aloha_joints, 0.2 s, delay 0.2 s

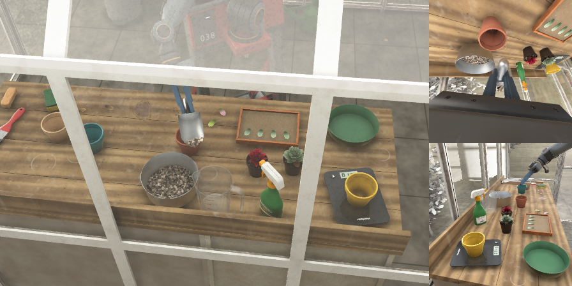R joints 57 11 109 57 47 -74, 534 -422 196, 73 0 -68, 22 95 24, 18. Torso joints 567. Camera 1729 -769 1522, -60 22 -77, 38 92 -4
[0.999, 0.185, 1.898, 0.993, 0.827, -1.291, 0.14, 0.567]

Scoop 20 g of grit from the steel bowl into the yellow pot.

[0.770, 0.010, 2.077, 0.931, 0.623, -1.063, 0.00, 0.567]
